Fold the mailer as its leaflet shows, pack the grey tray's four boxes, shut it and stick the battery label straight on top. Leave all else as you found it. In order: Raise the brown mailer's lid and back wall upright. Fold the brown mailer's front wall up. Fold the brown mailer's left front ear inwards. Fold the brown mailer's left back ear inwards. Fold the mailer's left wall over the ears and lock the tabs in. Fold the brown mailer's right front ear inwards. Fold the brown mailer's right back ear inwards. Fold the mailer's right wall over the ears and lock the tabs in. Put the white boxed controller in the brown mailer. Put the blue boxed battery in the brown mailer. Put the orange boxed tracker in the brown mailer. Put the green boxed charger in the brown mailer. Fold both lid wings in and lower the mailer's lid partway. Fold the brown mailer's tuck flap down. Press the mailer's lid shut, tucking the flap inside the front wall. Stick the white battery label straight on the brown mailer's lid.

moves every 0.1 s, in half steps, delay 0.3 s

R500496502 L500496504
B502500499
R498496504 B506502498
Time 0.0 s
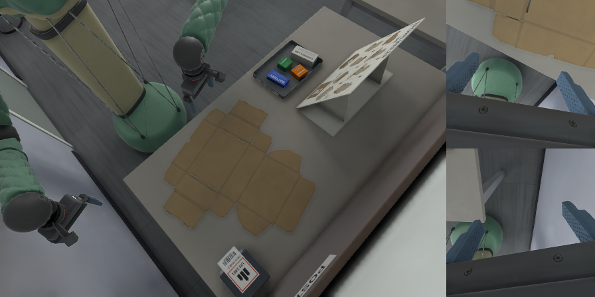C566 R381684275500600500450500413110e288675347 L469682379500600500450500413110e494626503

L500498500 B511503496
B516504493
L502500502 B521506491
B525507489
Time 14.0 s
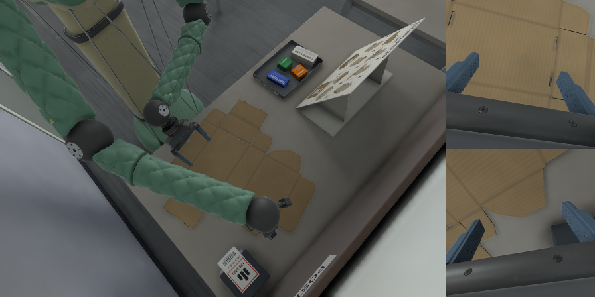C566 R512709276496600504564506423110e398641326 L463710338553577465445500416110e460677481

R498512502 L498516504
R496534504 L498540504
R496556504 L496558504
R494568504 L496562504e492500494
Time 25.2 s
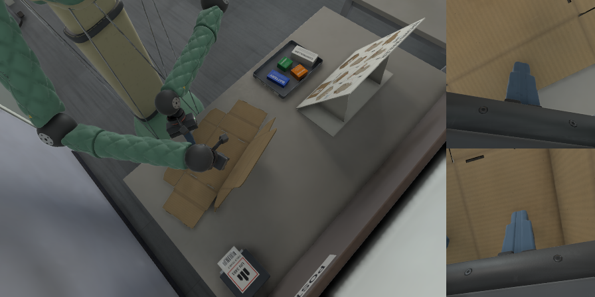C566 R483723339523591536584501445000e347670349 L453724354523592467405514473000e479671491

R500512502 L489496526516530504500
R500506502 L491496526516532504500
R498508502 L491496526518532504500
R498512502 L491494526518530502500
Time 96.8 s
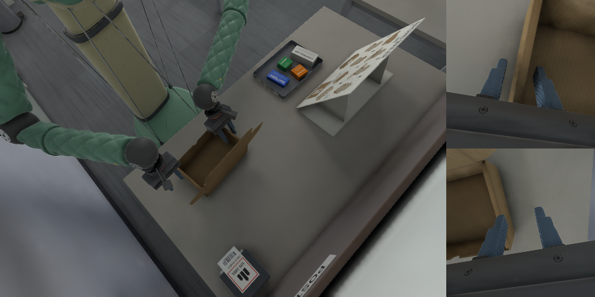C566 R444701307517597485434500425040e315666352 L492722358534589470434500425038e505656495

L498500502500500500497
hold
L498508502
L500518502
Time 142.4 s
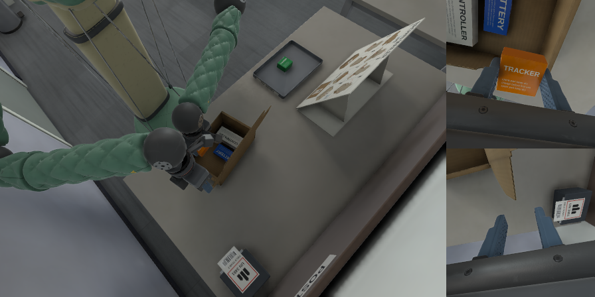C566 R474666296521597486579475444040e338633306 L465701339500600500441500419053e495653463

L500564504
L500574504500500500500
L500572502e482508492
L500558502
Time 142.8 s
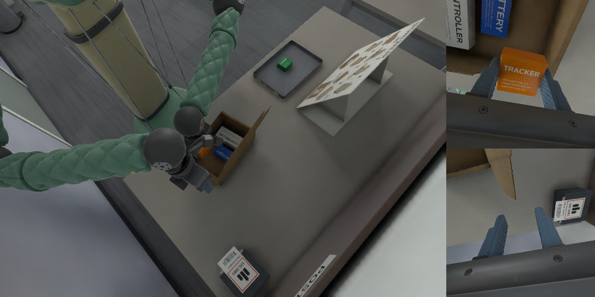C566 R474666296521597486579475444040e338633306 L465708339500600500441500419053e493655463

L500542502
L500530504
L500522504500500500510
L500510504500500500508
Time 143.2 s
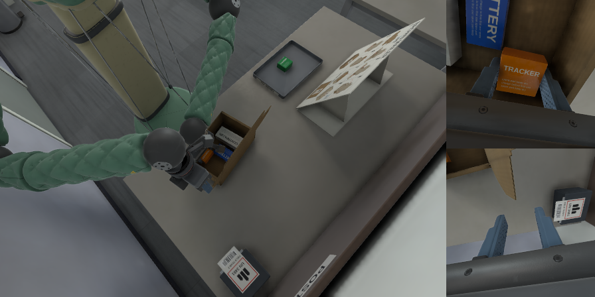C566 R474666296521597486579475444040e338633306 L466724339500600501441501419053e490657463

L500500502
hold
hold
hold
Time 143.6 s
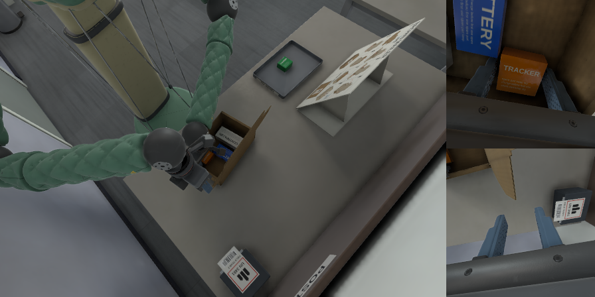C566 R474666296521597486579475444040e338633306 L465729340500600501441501419063e488659463

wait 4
L502476504
L502452504
L500424502e520482490
L500410506e524480491
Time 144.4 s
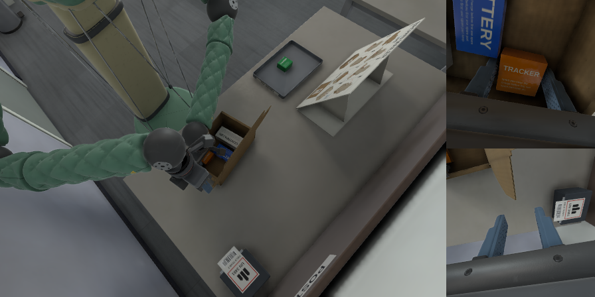C566 R474666296521597486579475444040e338633306 L465729340500600501441501419061e488659463

L513412522500494500500e528484507
L531428543500486500500
L549454565500478500500
L558476583500472500505
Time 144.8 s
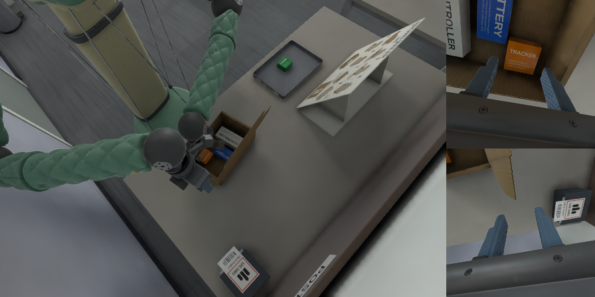C566 R474666296521597486579475444040e338633306 L466712341500600500442500419061e492656464

L564490589500472500500
L566492592500472500500e526502583
L564494587500470500500e524498579
L566496590502470500500
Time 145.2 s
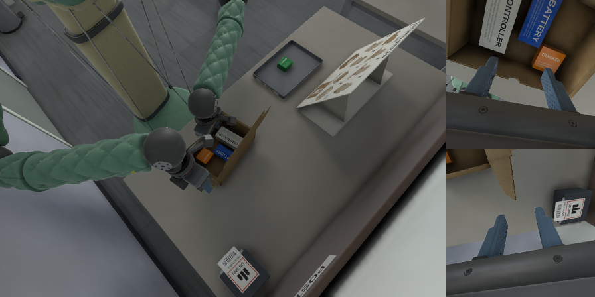C566 R474666296521597486579475444040e338633306 L477704355500600500457500410066e499657477

L566496588502470500500
L564496585500470500500
L566496588500470500500
L566498588500470500500e512490574
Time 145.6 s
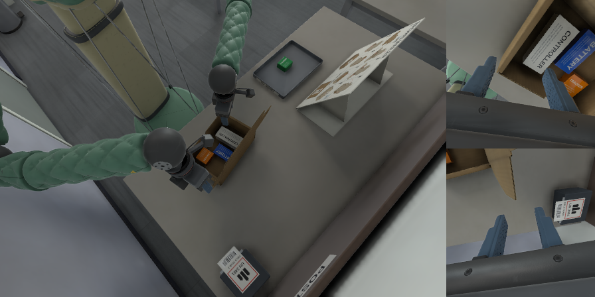C566 R474666296521597486579475444040e338633306 L492703374500600500478500402066e504657498

L570500590500468500500e512486576
L566500584500470500500e506488570
L568502584500470500500e504486566
L570504584500468500500
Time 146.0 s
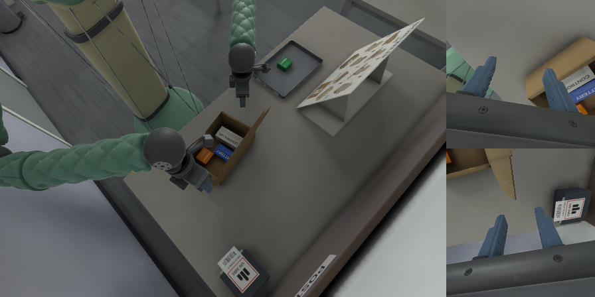C566 R474666296521597486579475444040e338633306 L507703393500600500502500400066e505656517

L574506584502468500500
L572506580500470498500
L572504582500470498500
L570504584500470500500e505478554
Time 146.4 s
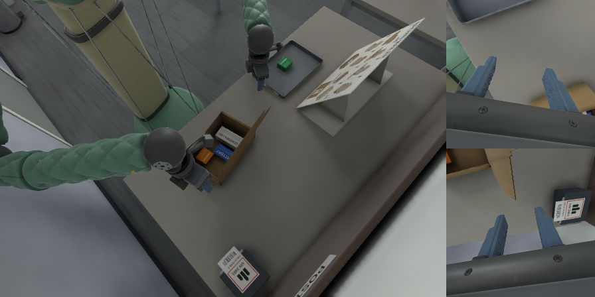C566 R474666296521597486579475444040e338633306 L522704411499600500525500403066e506653535

L568504584500470500500e505476552
L568502586500468500500e499478550
L564504585500468500500e497480548
L560504581500470498500
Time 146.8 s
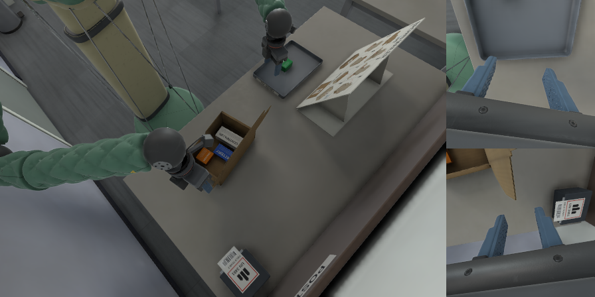C566 R474666296521597486579475444040e338633306 L538705429500600500547500412066e506649550

L545502563500476498500
L533500547502482500500
L515498522
L504498508
